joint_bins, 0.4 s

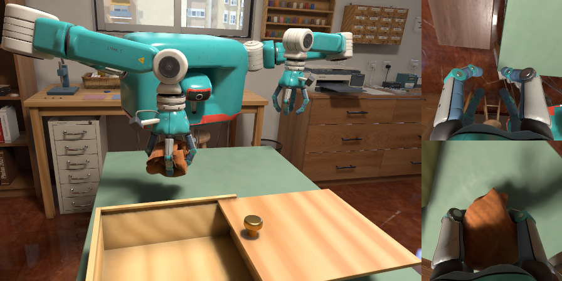R joints 93 67 -85 109 96 -79 -90, 464 -253 83, 5 -2 -100, -87 49 -5, 41, tips 0 -30 123, 23 0 122, 0 24 122, -23 0 122. L joints 87 68 -62 131 -77 93 25, 345 213 141, 0 0 -100, 53 -85 -1, 47, tips 0 30 123, 30 0 123, 0 -30 123, -30 0 123. Torso joints 332. Base. Camera 1033 -509 362, -80 50 -33, 52 85 5

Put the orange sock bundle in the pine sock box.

142 139 132 95 130 120 59 81 128 128 128 129 128 129 128 129 129 127 128 129 128 128 128 128 128 128 128 95 128 128 128 128 128 128 128 128 128 128 128 128 128 128 128 128
